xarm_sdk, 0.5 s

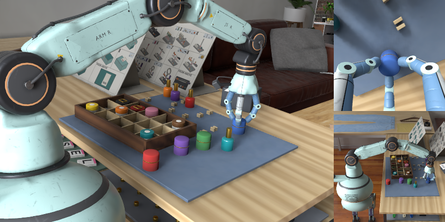R -57 -685 56, -1 -1 -100, 53 -85 1, 36, tips 0 -26 146, 23 13 147, -22 13 147. Base. Camera -789 271 518, 70 -62 -36, -64 -76 6
arm.set_servo_cartesian([-57.0, -685.5, 56.0, 179.5, 0.7, 32.2])
arm.set_gripper_position(215)
arm.move_thumb(0.0, -26.0, 146.3)
arm.move_index(22.5, 13.2, 146.5)
arm.move_middle(-22.4, 12.8, 146.6)
base.move(0.0, 0.0, 0.0)

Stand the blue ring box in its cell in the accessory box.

arm.set_servo_cartesian([-56.1, -684.9, 62.8, 179.5, 0.7, 32.2])
arm.set_gripper_position(114)
arm.move_thumb(0.0, -16.2, 142.1)
arm.move_index(9.0, 5.3, 140.0)
arm.move_middle(-8.4, 5.2, 140.2)
base.move(0.0, -0.2, 0.0)
